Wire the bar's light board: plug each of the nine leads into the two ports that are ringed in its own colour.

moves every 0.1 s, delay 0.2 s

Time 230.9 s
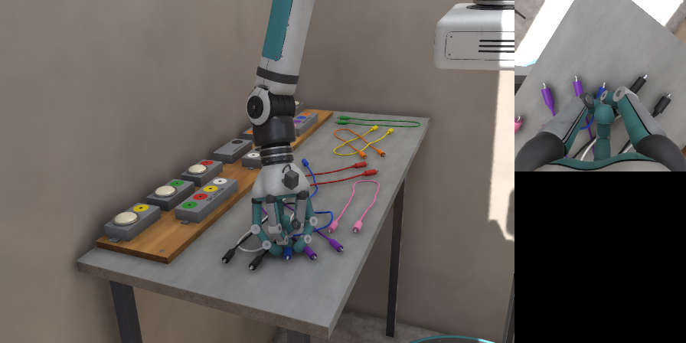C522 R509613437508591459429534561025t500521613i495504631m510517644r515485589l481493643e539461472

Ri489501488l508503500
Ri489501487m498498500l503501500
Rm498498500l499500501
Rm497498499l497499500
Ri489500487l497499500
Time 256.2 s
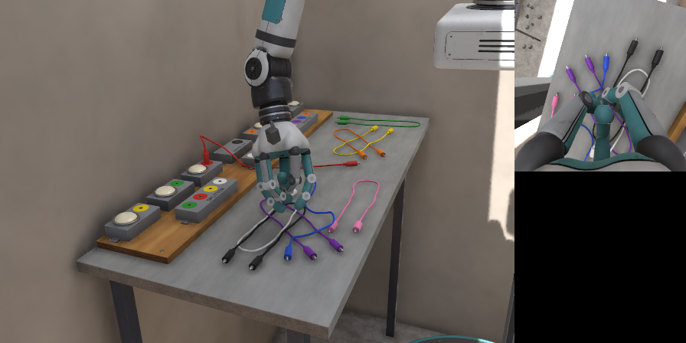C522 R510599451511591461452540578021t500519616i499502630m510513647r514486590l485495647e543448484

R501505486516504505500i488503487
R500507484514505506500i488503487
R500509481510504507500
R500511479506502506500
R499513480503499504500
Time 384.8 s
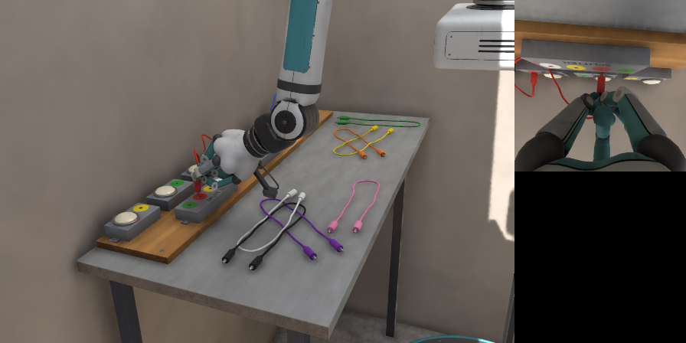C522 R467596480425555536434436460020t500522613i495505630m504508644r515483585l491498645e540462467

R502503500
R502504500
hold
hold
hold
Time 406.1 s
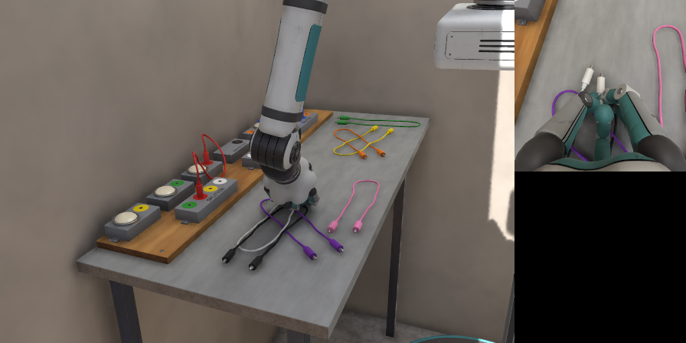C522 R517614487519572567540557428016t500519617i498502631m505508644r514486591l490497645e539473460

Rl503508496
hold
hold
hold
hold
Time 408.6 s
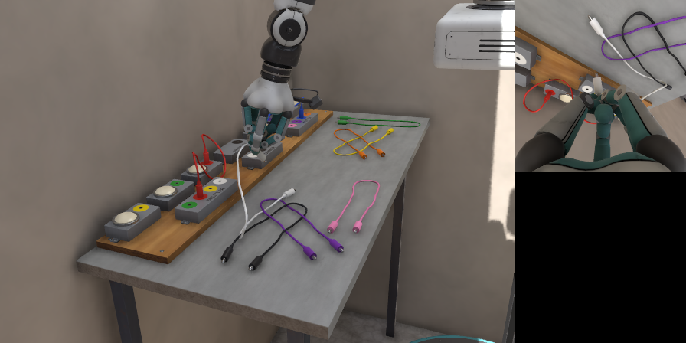C522 R496585493472596500432480430017t500520616i497503631m504509645r515486591l488499645e555432493

R499498503500504504500
R498498502500504504500
R498498501500504503500
R498498501499504503500
R499498501499504504500
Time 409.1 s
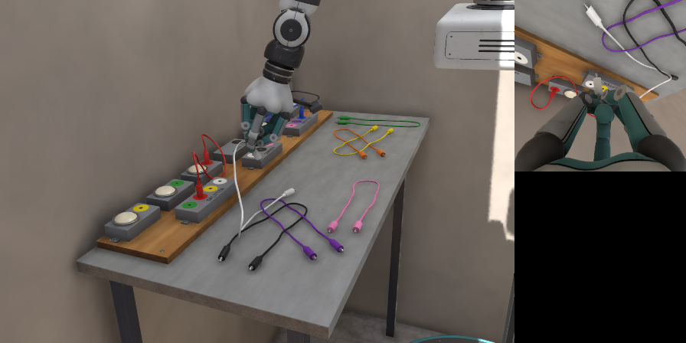C522 R494585494465594501428474435017t500520617i497503631m504509644r515486590l488499645e556432493

R499498501499504504500
R498497501499504504500
R494497502499508507500
R487496504499515515500
R482498505500520521500
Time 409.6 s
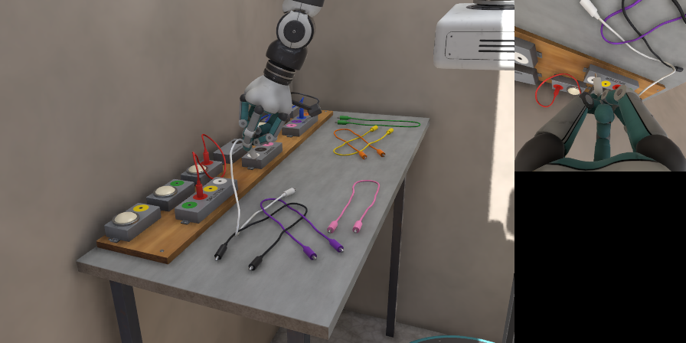C522 R492584494458591503425468442017t500520616i497504631m504509645r515486591l488499645e556432493

R478500506503521523500
R476506507505520522500
R477515508506516518500
R481521507505511512500
R488523504503506506500
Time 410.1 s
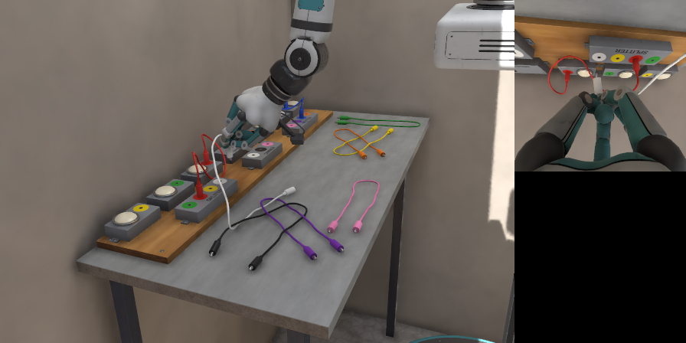C522 R480585498434571525426442466017t500520616i497504631m504509644r515486590l488499645e549440486

R495518502
R500509501
hold
hold
hold
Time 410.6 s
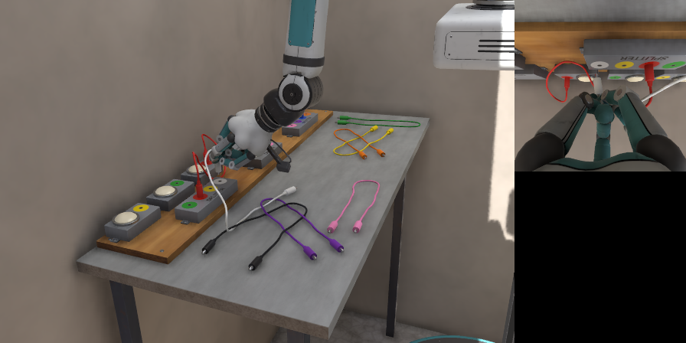C522 R475594500431564533428438469017t500520616i497504631m504509644r515486590l488499645e540454482

hold
hold
hold
hold
hold
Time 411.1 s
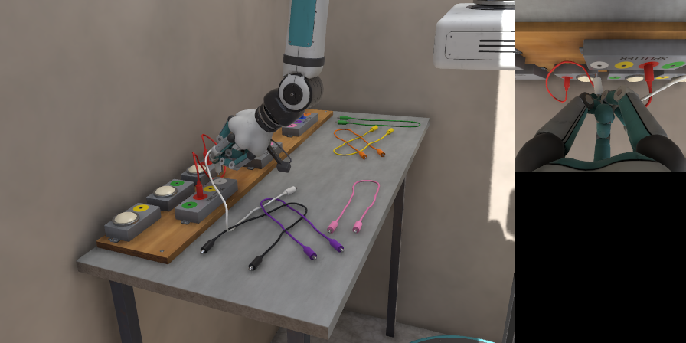C522 R475594500431564533428438469017t500520616i497504631m504508644r515486590l488499645e540454482

R501500500499501501500
R502501500498502503500
R502502500498503505500
R503503500498504506500
R503503499497504507500
R503503499497504507500
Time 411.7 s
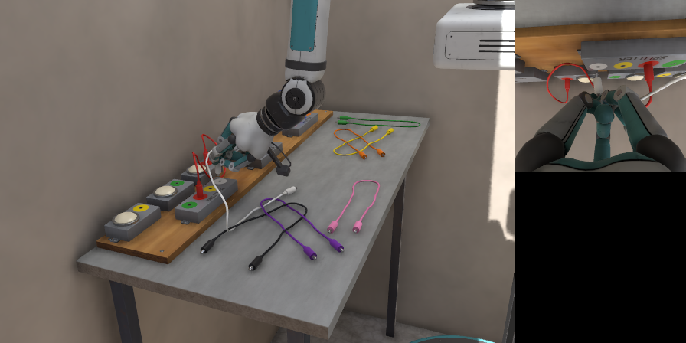C522 R476594499429562534430434473017t500520616i497504631m504508644r515486590l488499645e540455482

R503503500497504507500
R502502500498503505500
R502502500499501503500
R502502500
R502503500
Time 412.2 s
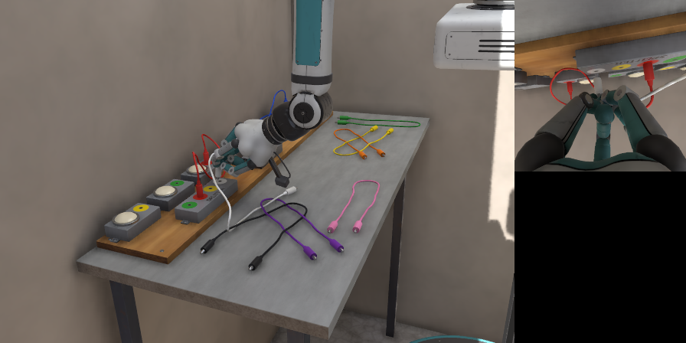C522 R476596499425555536436426480017t500520616i496504631m504508644r515486590l488499645e538460479

R501503500
R502503500
Rt500506491
R502502501
Rl508501496
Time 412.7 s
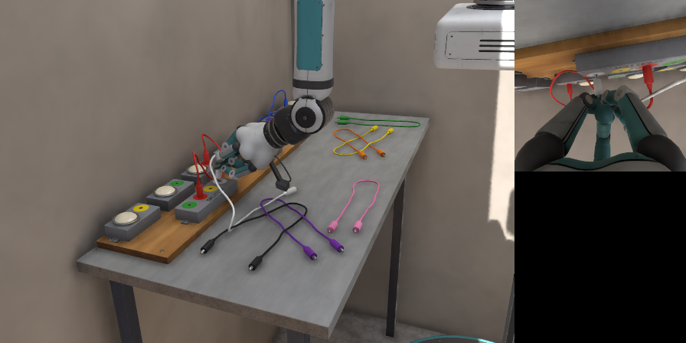C522 R476598499424555535437425480018t500520615i497504631m503510645r515486590l487501645e537462479

hold
Rt500506492m495493495
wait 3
R501500501
R501498501
R500497501
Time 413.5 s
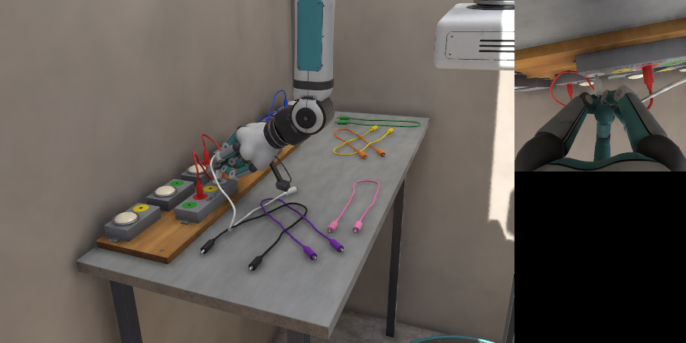C522 R477598499424554536437425480018t500520615i497504631m503510645r515486590l487501645e537463479

R500496502
R501495501
R502495500
R503496499
R504498500
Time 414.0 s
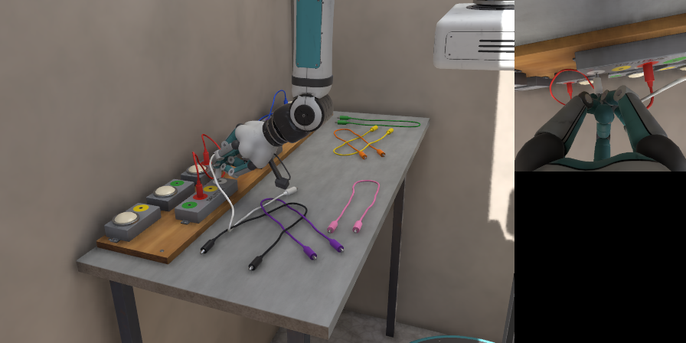C522 R476597499424555535436425480017t500520616i496504630m504508644r515485590l488499645e537461479

R503500500
R502501500
R501503500
R502504501
R502503501
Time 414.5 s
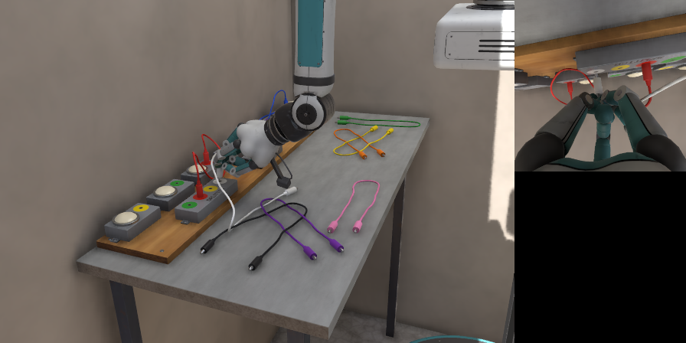C522 R477596498424555535436425480017t500520615i496504631m504508644r515486590l488499645e538461479

R502503500
R502502500
hold
hold
hold
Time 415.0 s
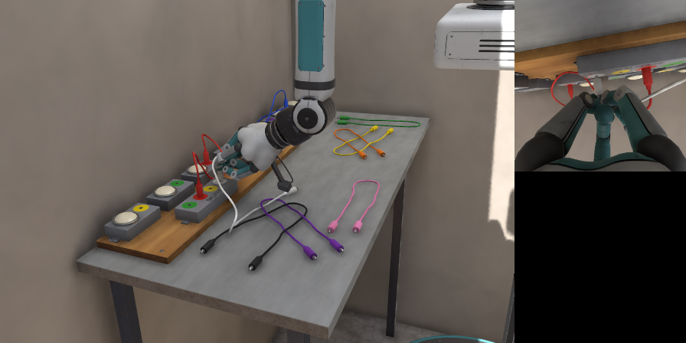C522 R477598498424555535437425480017t500520615i496504631m504508644r515485590l487500645e537463478

R500505502498501497500
R500509502496501494500
R501510501497501495500
R503511501
R505511500
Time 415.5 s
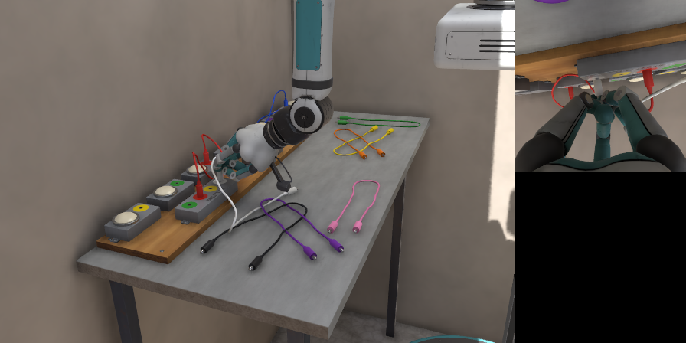C522 R477599498426558535434427482018t500520616i496504631m503510645r515485590l486502645e537462479

R506511500
R505510500t500506491m498488494l511495496
Ri488501487m498488495l512495496
hold
hold
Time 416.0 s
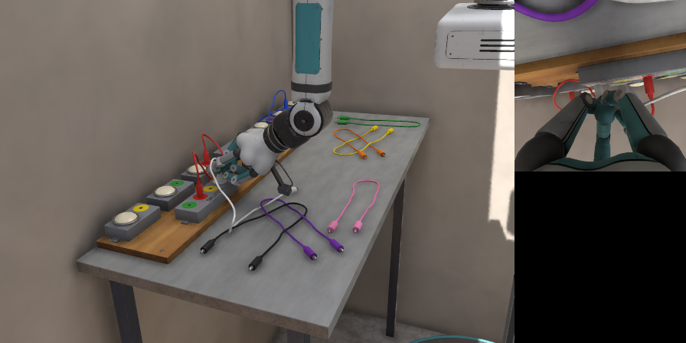C522 R477602498427559535434427483022t500520615i496504631m499516645r515485590l483508645e536464479

R500499502t500506492
R498492503
R498493503
Rm495494496l509501496
Rm493497496l507504496
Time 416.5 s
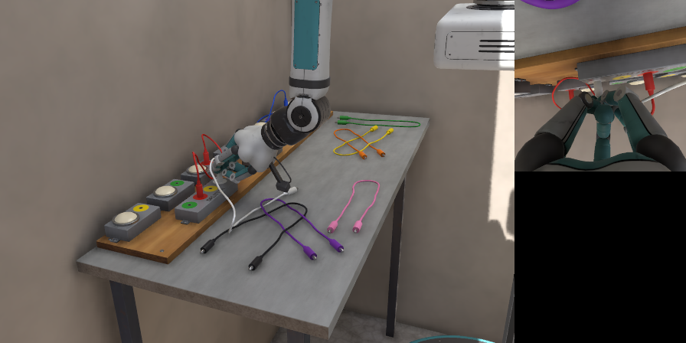C522 R476600499428560535433428483018t500520616i496504630m503510645r515485590l486502645e537462479

hold
Rt500505493i490500492m505506500l498499500
Ri488501487l496498500
Rm506506500l495497499
Ri488501487l497497500
Rt500505493i488501487m501499501l501497501
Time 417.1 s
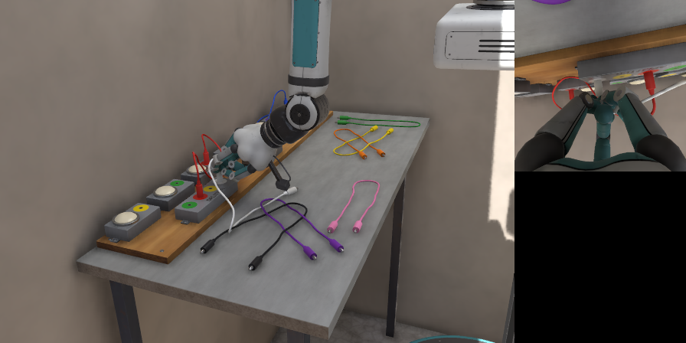C522 R477600499428560534432428484021t500520615i496504631m507514644r515485590l484501645e537461480

Rt500506494m500497502l503497502
Rm499496501l504498501
Rm499497501
hold
Rl502499500
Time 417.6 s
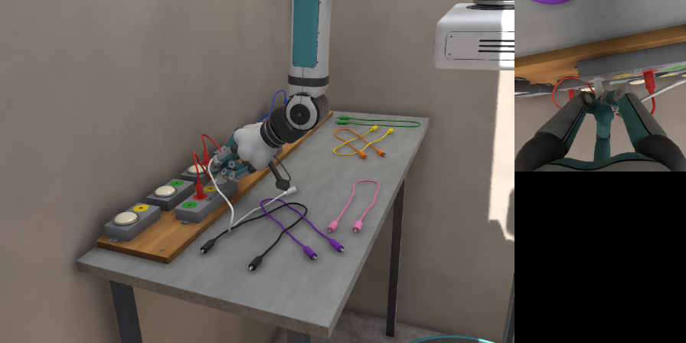C522 R476600499428560534432428484021t500520618i496504631m509513646r515485589l485496647e537461480

Rl504499500
Rt500505492i488501487l505499500
Rt500505492l505499499
Rl504500498
R502497499499499500500l503501497
R509486495496498499500l500501497
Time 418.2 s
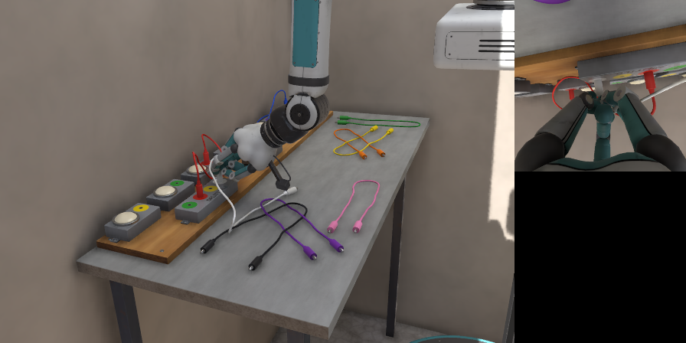C522 R477600499428560535432428484021t500520616i496504631m508512647r515485590l487495648e537461480

R516475490492498498500t500505493l499502498
R521470485482498494500i488501487
R522473482473498490500l498500502
R520478483472499487500
R518485483476500486500t500505492i488501487
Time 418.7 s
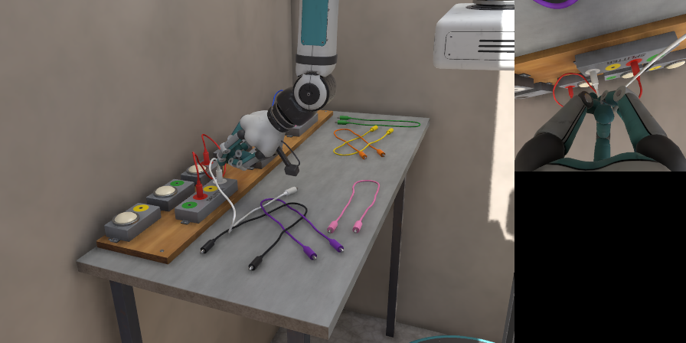C522 R482592494430567524430429491021t500519616i496504631m508512647r515485589l487496645e543449482

R515489484483500485500
R514492484489499484500
R513493485493498484500t500505493
R511495489497499488500
R507496493501499493500t500506494
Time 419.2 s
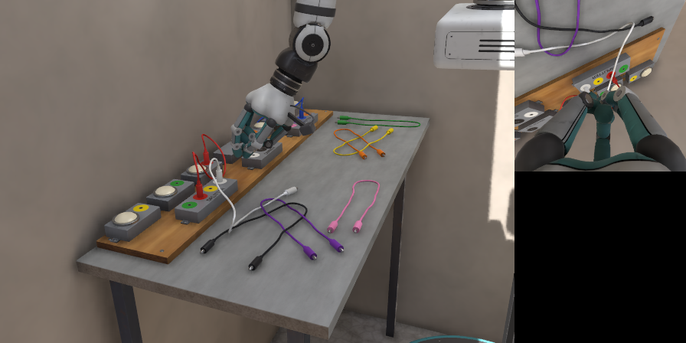C522 R491585484449586495414450514021t500520615i496504631m508512647r515485590l486496647e554434489

R506498494502498495500
R505498494503498496500
R505498494503499496500
R506498492502498495500
R507498492501498495500t500505492
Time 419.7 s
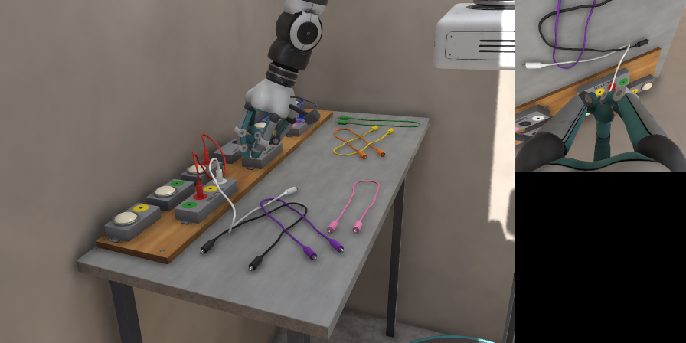C522 R495583479463593494408463512021t500520616i496504631m508512647r515485589l486496647e557431487

R506497494502498496500
R507498493504498496500
R508498490507497497500
R508499489509497498500t500505493
R509498487510496499500t500505494
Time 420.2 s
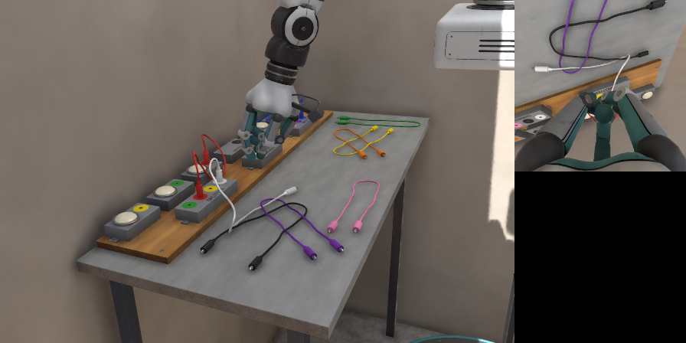C522 R498583475471596497405471507021t500520615i496505631m508512647r515485590l486496647e558430484

R509498486510496499500
R509498487508496498500
R512499485507495497500
R518501475505492498500
R523502467503490498500t500505492
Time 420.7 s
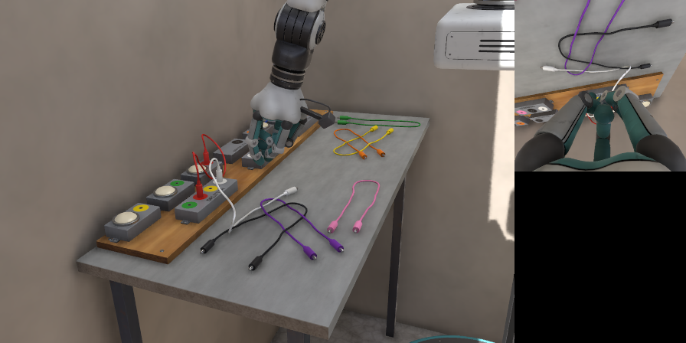C522 R502582469474596509403475497021t500520616i496504631m508512647r515485589l486496647e560430476

R521503469502491498500
R515503478501494499500
R509502490500497499500t500505493
R504500498
R501499501t500506494
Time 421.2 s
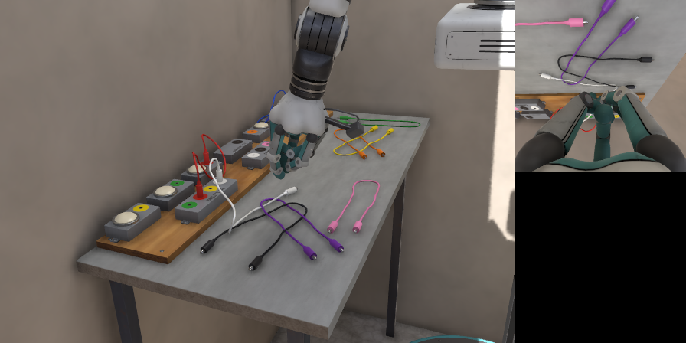C522 R511584455476596512404478481021t500520615i496505631m508512647r515485590l486496647e563430466

hold
hold
hold
hold
Rt500505492
hold
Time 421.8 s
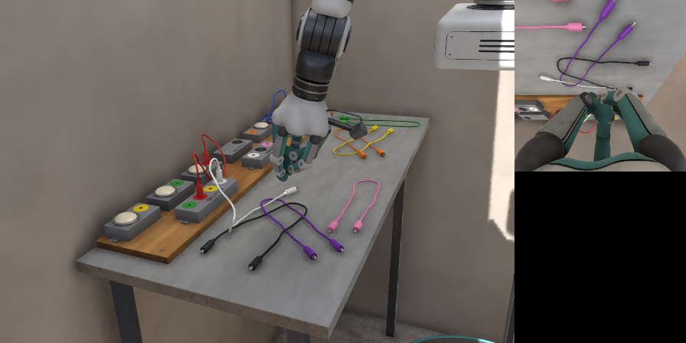C522 R511584454477597511404479481021t500520615i496505631m508512647r515485589l486496647e564430466

hold
Rt500505493
hold
Rt500505494
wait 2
R503500503500502499500
R505501505500506496500t500505492
R507501506499510492500
R508502506497513490500t500505493
R508502506494515488500
R507503507492516488500
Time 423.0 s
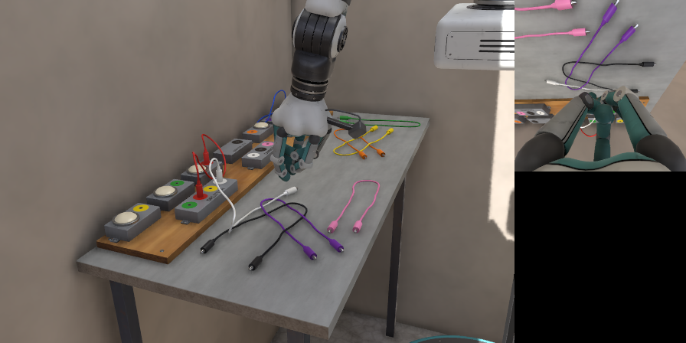C522 R513585456483598513402485489021t500520615i496505631m508512647r515485590l486496647e563431467

R507504507489516488500t500505494
R508505507486517488500
R508505507484519488500
R508507507482520489500
R508509507482519491500
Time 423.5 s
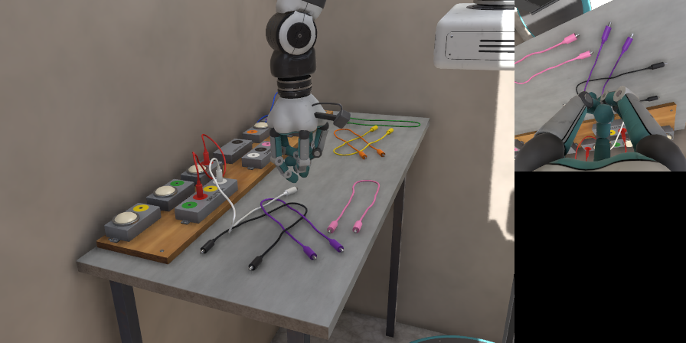C522 R517587459507600497402507518021t500520616i495505630m508512647r515485589l486496647e557433474

R508510507483518494500t500505493
R507514506487515495500t500505492
R506517504492510496500t500505493
R504514502
R502506501499501499500
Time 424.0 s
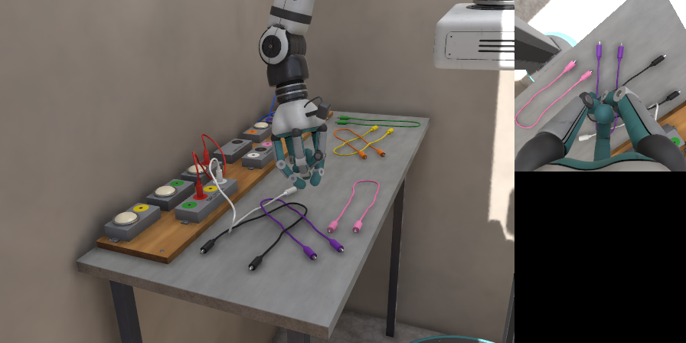C522 R521592461515592465415531543021t500520615i496505631m508512647r515485590l486496647e549440487

Rt500505494
hold
hold
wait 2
Rt500505493
hold
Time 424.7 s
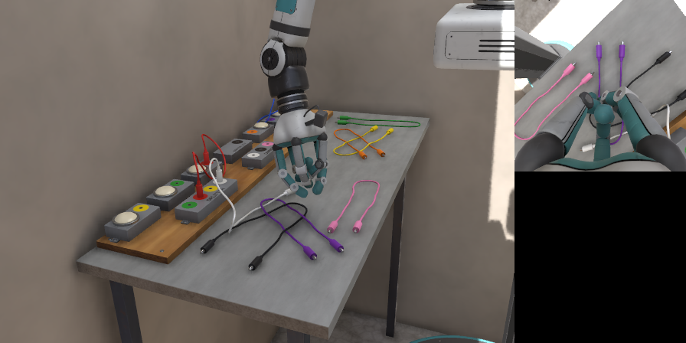C522 R521596462516591461417534545021t500520615i496505631m508512647r515485589l486496647e546443488

Rt500505493
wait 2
R503501497t500505494
R505504492
R508508484500501500500
R511512477500502500500
R510511480
R507506488t500505493
R503501496
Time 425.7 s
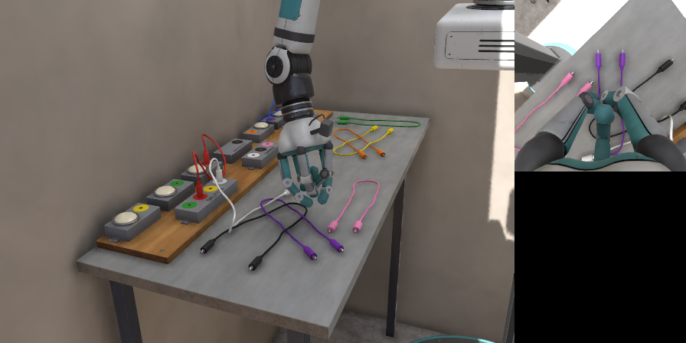C522 R524600455516591461418534546021t500520615i496505631m508512647r515485589l486496647e545446484

R502500499t500505493
hold
hold
Rt500505494
hold
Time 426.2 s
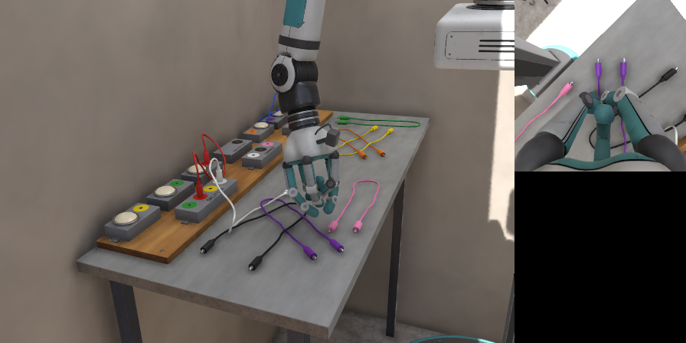C522 R525602452516591461418534546021t500520615i495505630m508512647r515485589l486496647e544447481

hold
R502500499
R503502497499500501500
R505505491t500505493
R507509486500501501500
R508512483500500501500t500505493
R508513484500498500500
R506514487
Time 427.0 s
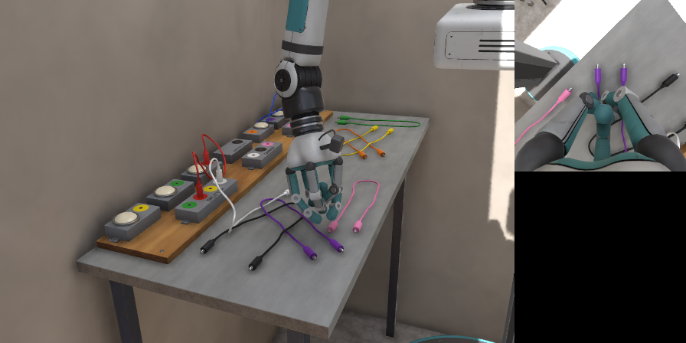C522 R527604448515591461418534547021t500520615i496505631m508512647r515485589l486496647e544449478

R505513490500498500500t500505494
R503512495500498500500
R502510499
R502508501
R501506500t500505493
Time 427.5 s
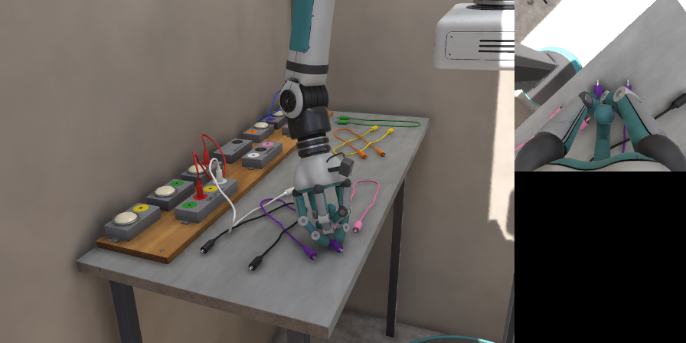C522 R529612441516591461417534544021t500520616i495505630m508512647r515485589l486496647e542455472

R501505500
Rm499502502
Rm499505503l497505502
Rt500505494m498507504l495508503
Rt500506492i491499492m491495497l506509499
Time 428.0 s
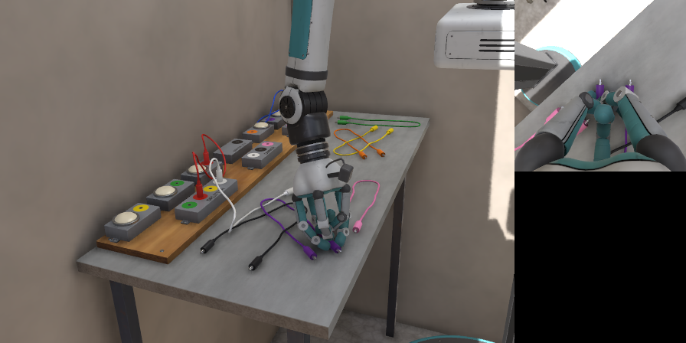C522 R529614442516591461417534544020t500520615i496505631m509509646r515485589l488493646e541457472

Ri489500488m487488489l514510489
Rl514510489
Rm488490490l512510490
Rt500505492i489500488m488492492
Rt500505492l511511492
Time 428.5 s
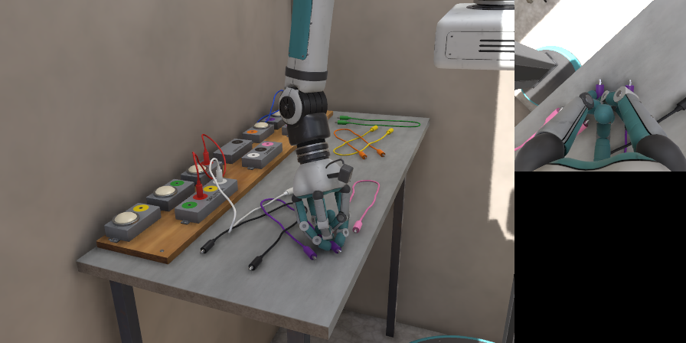C522 R529614442516591461417534544019t500520614i496505631m508507645r515485589l490493645e541458472

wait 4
R503500499
R502496500500501500500
R494488501500505501500
R484481503500510502500
R473481505500518502500t500506492l513509491
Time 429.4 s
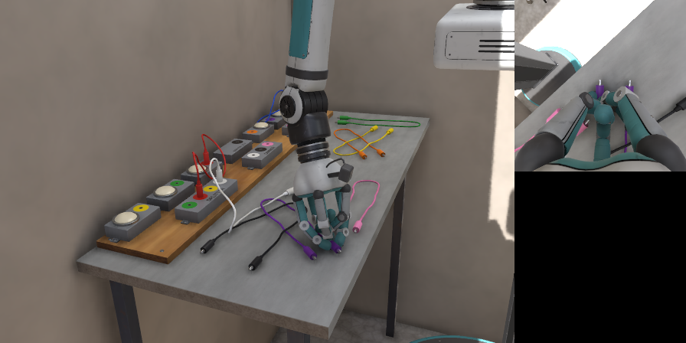C522 R529613442516591461417534545019t500520614i496505631m507508646r515485589l489495646e541457472

R466486506501525501500t500506492l513509490
R462491506501529500500t500506493l514510490
R461494506500530500500
R460497506499530500500i489500488
R460501507499529500500
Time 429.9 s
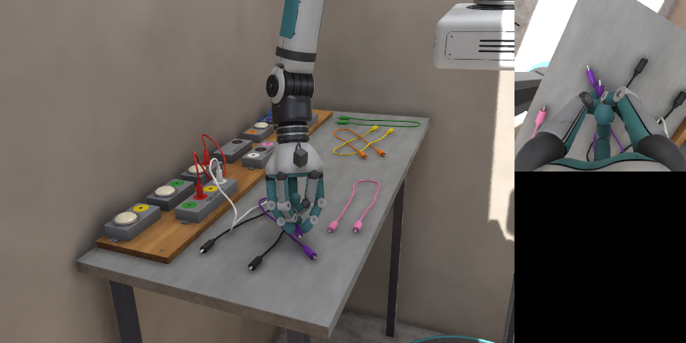C522 R511606444498591460441532574019t500520615i495505630m507509646r515485589l489495646e543451476

R460510507499526500500
R462517506498521500500
R476515503499512500500
R492509501
R501504500
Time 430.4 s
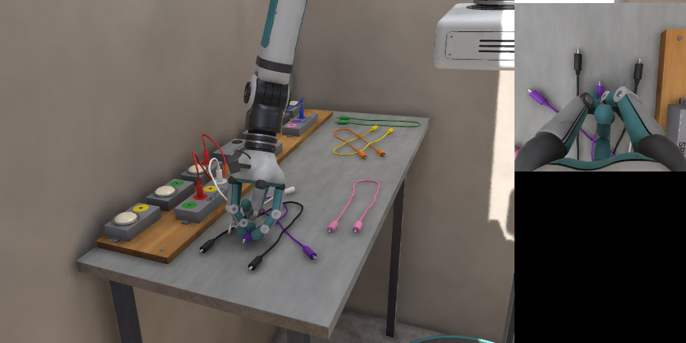C522 R490611447481591462480534592019t500521615i496505631m507509646r515485589l489495646e539458478

R502503501500500501500
hold
hold
hold
R502499500
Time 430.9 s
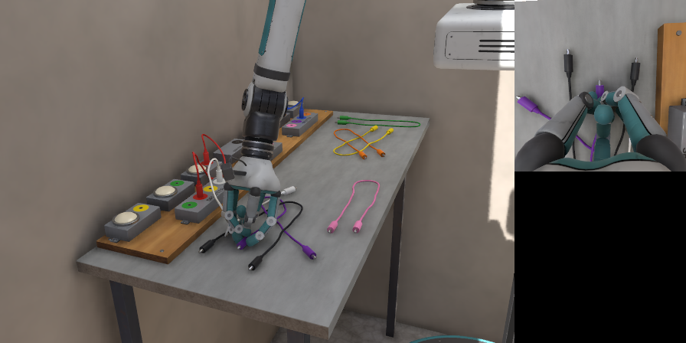C522 R489613447480591463482534592019t500520615i496505630m507509646r515485589l489495646e538461478

Rt500505493i491499492m502504500l497500499
Ri489500488m505507500l492497500
Rt500505493m505507500
Rt500505494l493498500
Rm500501501l500500501
Ri489500488m498498501l502502501
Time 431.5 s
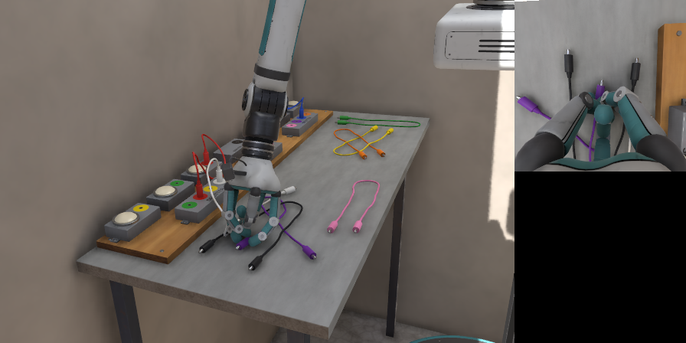C522 R489613447480591463482534592023t500520615i495505630m511513645r515485589l483493645e538461478

Rl503502501
hold
Rl502501500
Rm499500500
Ri489500488
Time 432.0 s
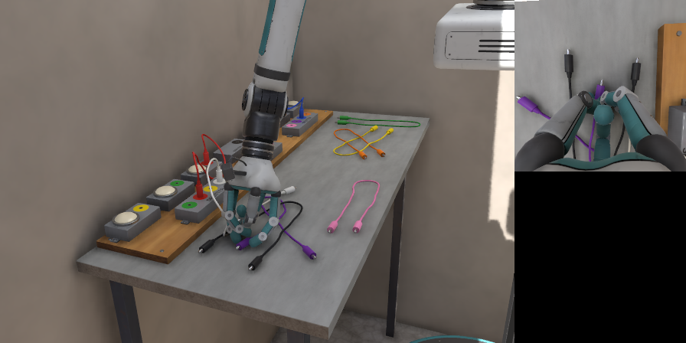C522 R489613447480591463481534592023t500520616i495505630m510513647r515484588l483494646e538461478

hold
hold
hold
R508486500500501500500
R516472499500502501500
